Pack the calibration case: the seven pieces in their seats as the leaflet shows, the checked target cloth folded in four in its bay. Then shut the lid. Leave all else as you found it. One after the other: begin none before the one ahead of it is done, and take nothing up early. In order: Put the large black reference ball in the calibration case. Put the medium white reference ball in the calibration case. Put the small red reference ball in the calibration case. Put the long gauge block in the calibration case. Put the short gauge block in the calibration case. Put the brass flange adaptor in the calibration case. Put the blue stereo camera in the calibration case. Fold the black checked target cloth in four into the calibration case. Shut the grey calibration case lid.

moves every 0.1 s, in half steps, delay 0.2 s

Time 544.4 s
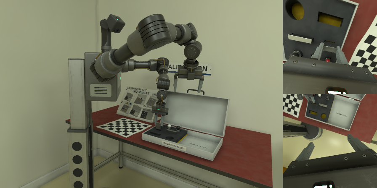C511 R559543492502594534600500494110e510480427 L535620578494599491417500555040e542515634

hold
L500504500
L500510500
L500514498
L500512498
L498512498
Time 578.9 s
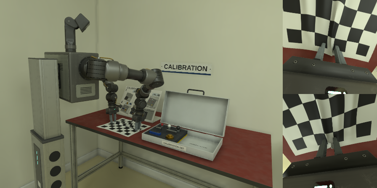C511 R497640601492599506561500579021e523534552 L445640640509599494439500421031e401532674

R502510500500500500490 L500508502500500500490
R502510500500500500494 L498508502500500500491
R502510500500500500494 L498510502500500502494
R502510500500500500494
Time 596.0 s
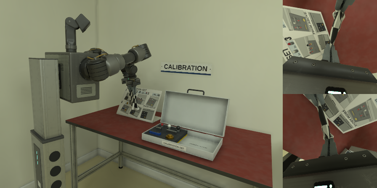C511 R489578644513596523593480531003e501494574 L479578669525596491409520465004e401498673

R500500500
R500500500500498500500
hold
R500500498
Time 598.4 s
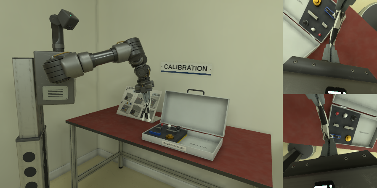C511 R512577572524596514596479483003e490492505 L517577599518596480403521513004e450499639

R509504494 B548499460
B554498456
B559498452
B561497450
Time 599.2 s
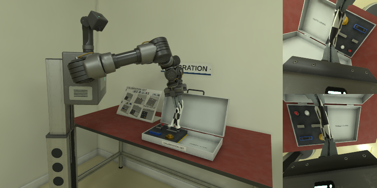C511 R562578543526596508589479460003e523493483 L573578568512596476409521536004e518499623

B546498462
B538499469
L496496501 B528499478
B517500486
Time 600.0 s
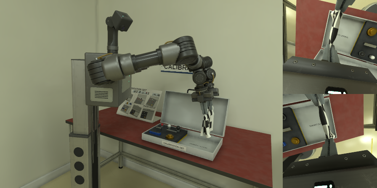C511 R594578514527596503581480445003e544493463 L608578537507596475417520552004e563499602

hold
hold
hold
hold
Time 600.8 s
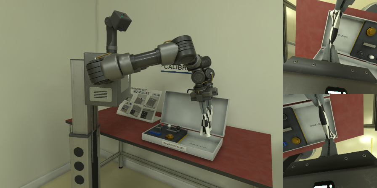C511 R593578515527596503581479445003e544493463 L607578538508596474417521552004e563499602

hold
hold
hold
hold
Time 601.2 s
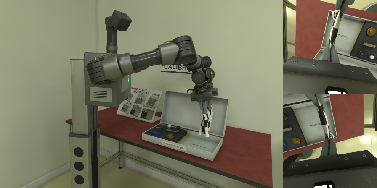C511 R593578515527596503581479445003e544493463 L608578538508596474417520552004e563499602

hold
hold
hold
hold
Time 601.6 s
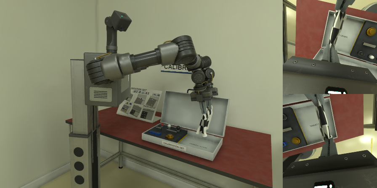C511 R593578515527596503581479445003e544493463 L608578538508596474417520552004e563499602

hold
hold
hold
hold
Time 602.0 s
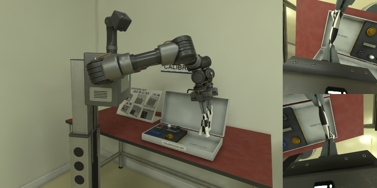C511 R593578515527596503581479445003e544493463 L608578538508596474417520552004e563499602

hold
hold
hold
hold
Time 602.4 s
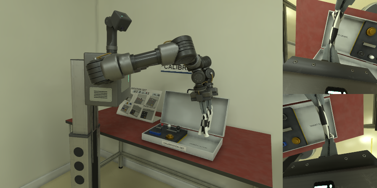C511 R593578515527596503581479445003e544493463 L608578538508596474417520552004e563499602

hold
hold
hold
hold
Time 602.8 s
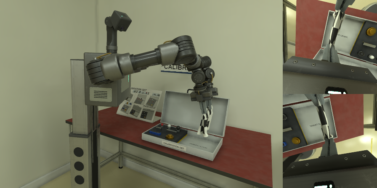C511 R593578515527596503581479445003e544493463 L608578538508596474417520552004e563499602

hold
hold
hold
hold
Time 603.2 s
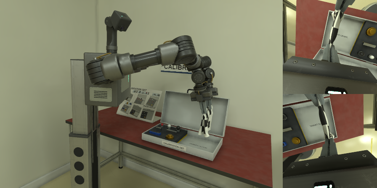C511 R593578515527596503581479445003e544493463 L608578538508596474417520552004e563499602

hold
hold
hold
hold
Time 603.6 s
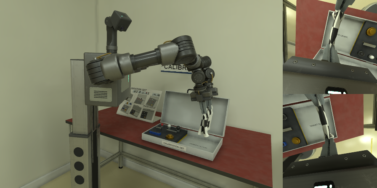C511 R593578515527596503581479445003e544493463 L608578538508596474417520552004e563499602

hold
hold
hold
hold
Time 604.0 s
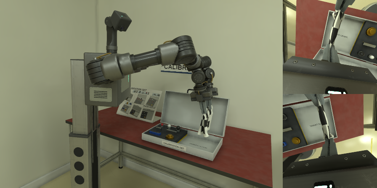C511 R593578515527596503581479445003e544493463 L608578538508596474417520552004e563499602

hold
hold
hold
hold
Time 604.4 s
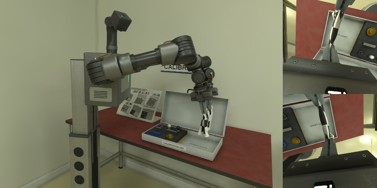C511 R593578515527596503581479445003e544493463 L608578538508596474417520552004e563499602

hold
hold
R505508497 L505508497
R513518495500500498500 L513518495500500498500
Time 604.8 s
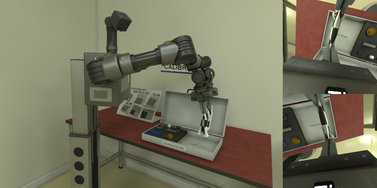C511 R593578515527596503581479445003e544493463 L608578538508596474417520552004e563499602

R528534488497500496500 L528534488497500496500
R542550484497502495500 L544550483496500493500
R555568479495502493500 L555568479494500491500
R561576478494502491500 L561576478494500491500
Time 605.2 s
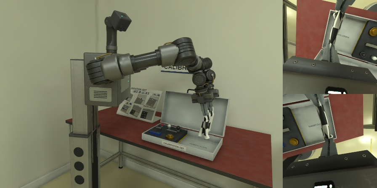C511 R596581514528596503581478445003e545495464 L610581537509596474417522552004e564501600

R549578482494500489500 L549578482494498491500
R529574490494500489500 L529574490494498489500
R495560505494502489500e503536516 L495560507494498489500
R468546523494502491500e502524518 L468546523494500489500
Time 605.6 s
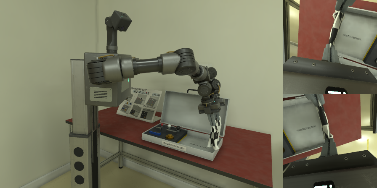C511 R607596510533595499579472446003e547507468 L621596533513595470418527550004e566513592

R448540535495500493500e500516520 L450538534494500491500
R444540538496500493500 L442540538495500495500
R445546533 L446546535497500496500
R449554531498502498500 L449556531497500496500e489530557
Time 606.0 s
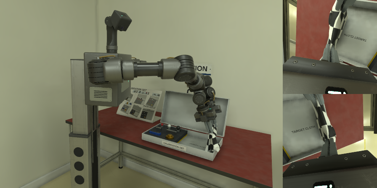C511 R602607513538592495577465446003e547513471 L617607536520592467420535549004e565520603

R453560530498502498500 L453560530
R451562532 L453562532498500498500
R453560530499500496500e494558522 L453558532
R453560530e492566520 L451560530498500498500
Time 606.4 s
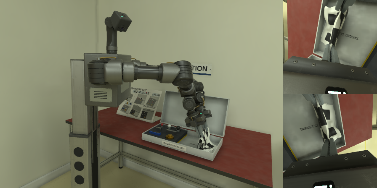C511 R592617520541591493576462447003e547520476 L607617542523591465421538548004e563526615

R454558527499500496500e489570516 L454558527
R458554525e487564519 L458556527500500498500
R469540520498500498500e489544516 L471540520
R480526514498500498517e491526518 L478528514500500498516
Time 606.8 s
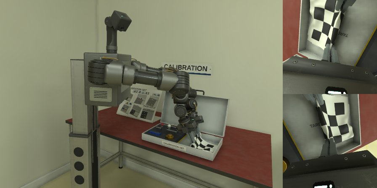C511 R583630526542590493575461447003e546533481 L597630549523590464421539547004e560534623

R485512509 L485512509
R487504507 L485508509
R493502504
hold
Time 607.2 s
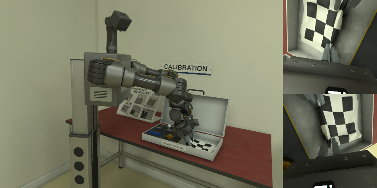C511 R578636529544590492574459447020e544539484 L592635552525590464422540547011e558538626

R498500500 L498500502
hold
hold
hold
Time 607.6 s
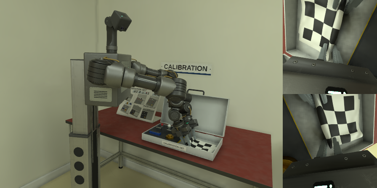C511 R577636530544590492574459447020e544540484 L592636552525590464422540547020e558538627

R500500500
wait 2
R491496506500500500504 L489496506500500500505
R480492514 L478490514500500500516
R469476520 L469472520
R465458521500500502511 L467452521
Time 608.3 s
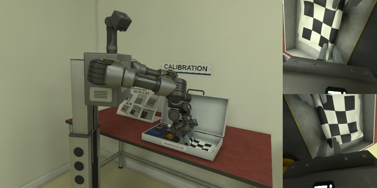C511 R576635530543590492575459447023e544540485 L590635553525590464421540547020e558538628

R476430513503500504500 L480422512503500504500
R490408502505500507500e515428483 L495396505506502509500e509416502
R504394479509500515500e520396455 L510378498513510516500e522392475
R510392457513500524525 L513372495522520516500
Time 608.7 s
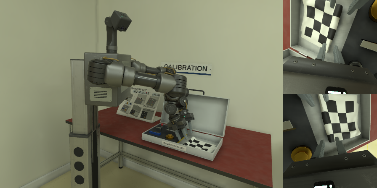C511 R570625534542590493575461447035e544535486 L585624557524591465421539547032e556532634

R508404429511498526500e511392400 L507368496524536509500
R501420404507498523500e502410385 L496368499523550502500
R494434387504500520500e493428381 L484372503522560496500
R488446380501500516500 L479378506519566494500
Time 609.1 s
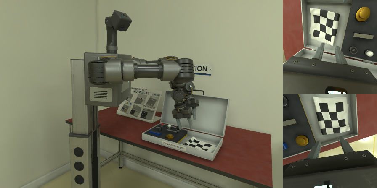C511 R572605524529596500580476445060e547515472 L587598557511596474429526565036e559511629

R488452376499500516500 L479382506519566492500
R488456376499500516500 L481384506517566495500
R490454376499500516500e462456391 L483384507517568495500
R488454376499500515500e455444405 L486388513516568497500
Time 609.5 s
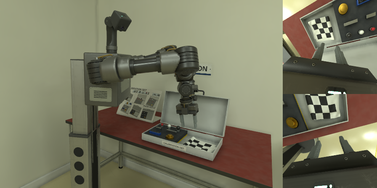C511 R569594500518598501582485445060e545504448 L583574558507598483466518592036e556490625

R488454376499500515500e450448410 L498398529516568499500
R488454380499500515500e446458413 L510414551514564499500
R489460392499500515500 L533440575512558500500e468452504
R492466410498500513500 L549468594511550502500e476470511
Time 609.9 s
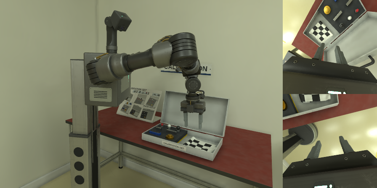C511 R567585475508600501584494445060e536494427 L582552563503600492512508599036e550474622

R495476436 L561494604509538502500
R498484460499500504500 L566510605506530501500
R498494482 L562518598504524501500
L554516587504520501500
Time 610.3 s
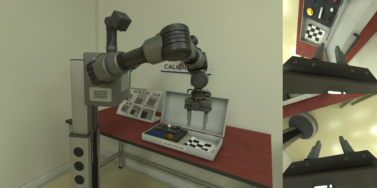C511 R565579459501600500584499446060e527489415 L591547581501600497542502591036e545467624

L541512563504514499500
L526508538504510499500
L512504518
L503502505
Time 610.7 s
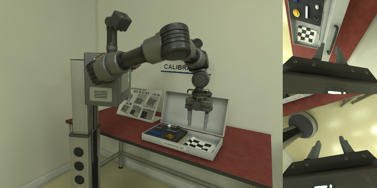C511 R565578457500600500584500445060e526489414 L602550597500600499554501584036e546470625

hold
R500498500
hold
hold
hold
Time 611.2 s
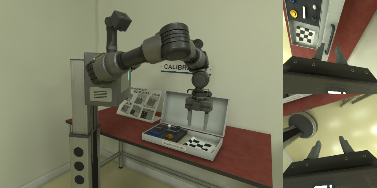C511 R565578457500600500584500445060e526489414 L602550598500600500555500584036e546470625

L500512498
L502526498
L502542500
L502550500
L500548498
